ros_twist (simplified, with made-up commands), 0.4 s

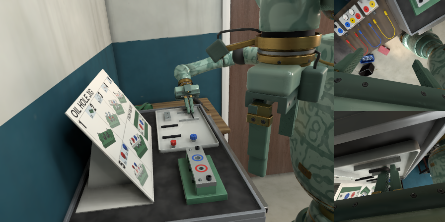R 432 -400 982, -1 74 -67, -100 -1 0, 6. L 418 272 1204, 1 0 -100, -71 -70 0, 110. Base. Camera 577 545 1388, -4 -92 -39, -99 8 -9

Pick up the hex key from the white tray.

right_twist: {linear: {x: 0.000, y: 0.047, z: 0.078}, angular: {x: -0.29, y: -0.04, z: 0.35}}
right_gripper: {position: 0.000}
left_twist: {linear: {x: 0.000, y: 0.000, z: 0.000}, angular: {x: 0.00, y: 0.00, z: 0.00}}
left_gripper: {position: 0.110}
cmd_vel: {linear: {x: 0.000, y: 0.000}, angular: {z: 0.000}}
